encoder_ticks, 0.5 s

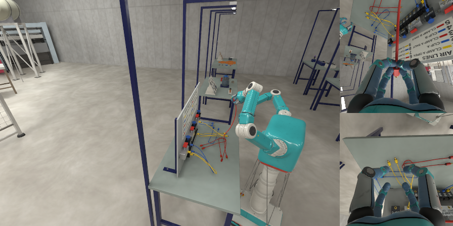R joints 92 87 -89 130 89 -66 1, 405 -302 256, 25 7 -97, 45 88 18, 44, tips 0 -29 124, 29 0 123, 0 28 123, -29 0 123. L joints 121 71 -46 97 109 -100 -5, 378 195 681, 60 -32 -73, -12 87 -48, 11, tips 0 8 121, 8 0 121, 0 -17 123, -17 0 123. Torso joints 481. Base. Camera 56 1410 1230, 54 -69 -48, -79 -61 -2
3094,3037,1038,3522,3066,1299,2056,44,0,-29,124,29,0,123,0,28,123,-29,0,123,3428,2854,1519,3157,3287,908,1986,11,0,8,121,8,0,121,0,-17,123,-17,0,123,481,0,0,2048

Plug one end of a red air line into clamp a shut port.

3094,3036,1038,3520,3065,1298,2056,44,0,-29,124,29,0,123,0,28,123,-29,0,123,3427,2854,1519,3156,3286,908,1985,0,0,-9,109,-19,0,100,0,14,101,14,0,101,481,1,-1,2062
